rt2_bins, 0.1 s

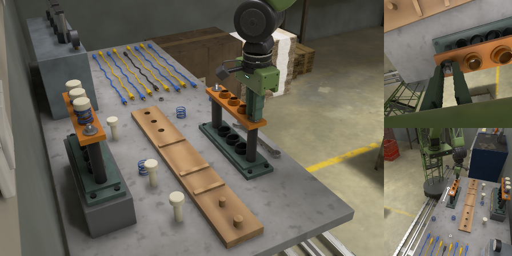R 802 -74 149, 0 0 -100, 71 -71 0, 18. Base. Camera 660 679 600, 32 -79 -53, -94 -35 -4

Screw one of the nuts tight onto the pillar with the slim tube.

0 128 128 128 128 128 128 255 128 128 128
